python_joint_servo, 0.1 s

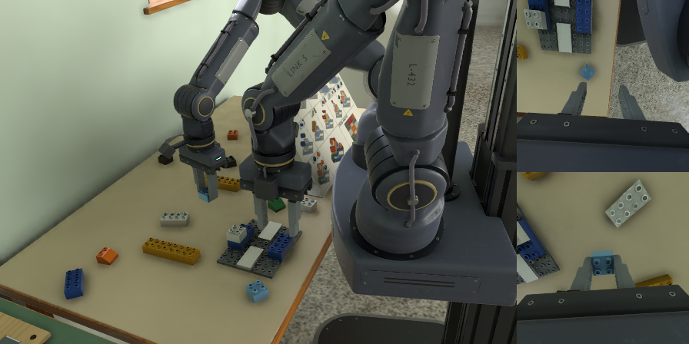R joints -6 54 21 95 -48 52 -2, 471 -40 68, 0 -1 -100, 85 -52 1, 30. L joints 7 2 17 140 -29 46 -74, 262 200 160, 0 0 -100, -96 28 0, 48. Torso joints 474. Base. Camera 141 846 639, 20 -85 -49, -98 -18 -7
right.servo_j([-0.110, 0.935, 0.361, 1.656, -0.832, 0.912, -0.041])
right.gripper.move(0.030)
left.servo_j([0.119, 0.033, 0.304, 2.445, -0.512, 0.797, -1.286])
left.gripper.move(0.048)
torso.move(0.474)
base.move(0.000, 0.000, 0.000)

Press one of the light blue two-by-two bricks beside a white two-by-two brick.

right.servo_j([-0.200, 0.915, 0.387, 1.776, -0.852, 0.872, 0.003])
right.gripper.move(0.000)
left.servo_j([0.120, 0.033, 0.304, 2.446, -0.513, 0.796, -1.286])
